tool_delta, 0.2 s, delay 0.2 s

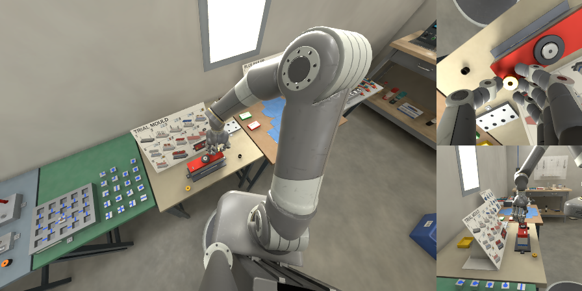R -3 720 418, 0 100 0, -100 0 10, 23, tips 0 -22 176, 30 18 177, 0 24 179, -30 19 177. Base. Camera 859, 0 85 52, 100 0 0

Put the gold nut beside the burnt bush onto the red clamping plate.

R501500501500500604485t500505499i500500500m500493498r500500500 B500500500
